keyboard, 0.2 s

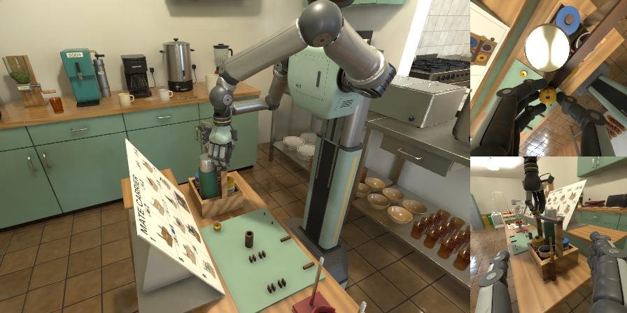R -74 493 1083, -7 3 -100, -100 1 8, 126, tips 0 -75 145, 23 74 147, 0 74 147, -23 74 147. L -41 449 781, 1 100 0, 53 -1 85, 25, tips 0 20 145, 23 -10 145, 0 -22 147, -23 -10 144. Base. Camera 682, 0 48 88, 100 0 0

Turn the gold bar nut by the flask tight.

L> a1 s1 q1 thumb 0 3 1 index 0 -1 0 middle 0 -5 1 ring 0 -1 0
